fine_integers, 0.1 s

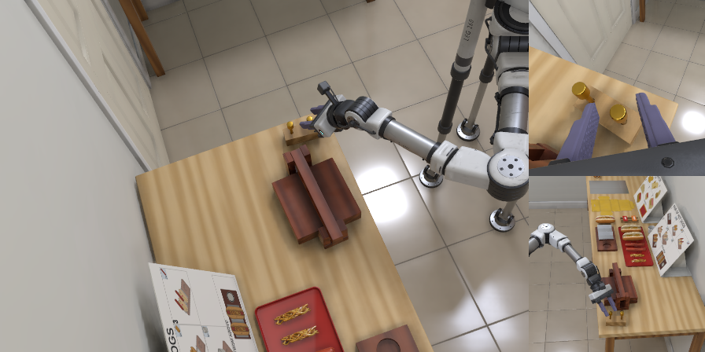R 605 -353 87, 6 -73 -68, -100 -8 0, 42. Base. Camera 1232 269 1456, -27 -39 -88, -64 76 -14
60533,-35309,8651,18108,-16715,7962,4248,0,0,0

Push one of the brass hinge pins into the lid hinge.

60534,-35306,8557,18112,-16717,7963,248,3,-21,-1
